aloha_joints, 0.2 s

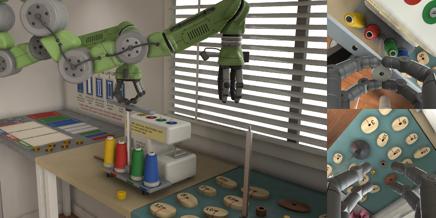R joints 45 33 64 20 110 159 16, 464 -587 391, 0 0 -100, 66 75 0, 30, tips 19 -23 147, 18 23 146, -18 23 146, -18 -23 146. L joints -50 10 89 5 131 133 -53, 401 -182 312, 0 0 -100, 59 -80 0, 3, tips 19 7 130, 18 -12 132, -18 -4 131, -18 7 130. Torso joints 836. Base. Camera -457 -1275 606, 67 71 -22, 73 -69 1
[-0.868, 0.181, 1.558, 0.096, 2.290, 2.317, -0.920, 0.02, 0.019, 0.007, 0.130, 0.018, -0.012, 0.132, -0.018, -0.004, 0.131, -0.018, 0.007, 0.130, 0.792, 0.583, 1.109, 0.350, 1.920, 2.780, 0.276, 0.23, 0.019, -0.023, 0.147, 0.018, 0.023, 0.146, -0.018, 0.023, 0.146, -0.018, -0.023, 0.146, 0.836, 0.000, 0.000, 0.000]

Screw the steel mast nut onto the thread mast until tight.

[-0.868, 0.185, 1.556, 0.089, 2.292, 2.313, -0.943, 0.00, 0.018, 0.008, 0.130, 0.018, -0.005, 0.129, -0.018, -0.005, 0.130, -0.018, 0.004, 0.130, 0.792, 0.584, 1.107, 0.351, 1.920, 2.780, 0.277, 0.24, 0.019, -0.023, 0.147, 0.018, 0.023, 0.146, -0.018, 0.022, 0.146, -0.018, -0.023, 0.146, 0.836, 0.000, 0.000, 0.000]
